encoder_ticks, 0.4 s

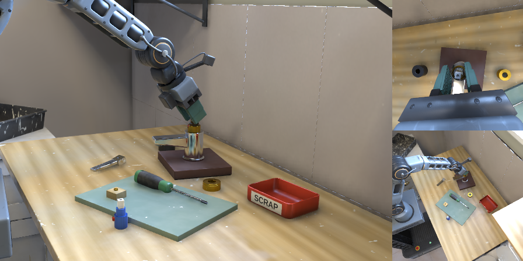R joints -9 25 100 -1 20 1, 622 91 987, 57 9 -82, 15 -99 0, 29. Torso joints 468. Camera 154 -977 1244, 39 89 -25, 92 -40 2
1942,2328,3185,2037,2280,2063,29,468

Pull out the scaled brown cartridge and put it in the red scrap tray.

1942,2352,3125,2042,2393,2058,29,468
